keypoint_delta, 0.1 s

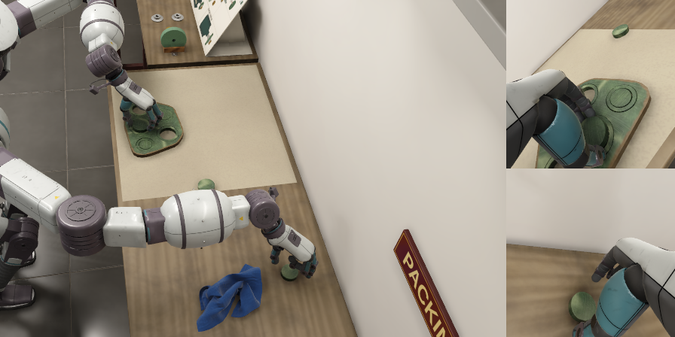R 260 1414 886, 0 100 -1, 92 -1 -40, 54, tips 21 7 153, 21 109 155, 9 54 93. L -236 1422 1423, 1 100 0, -98 1 18, 50, tips 22 -22 153, 30 -92 155, 6 -93 154. Base. Camera 1456, 8 75 66, 99 -10 0

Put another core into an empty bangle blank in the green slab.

Rt500500500i500500500m500500500 L500501500504500499496500501t500501500i500499500m500499500 B500500500
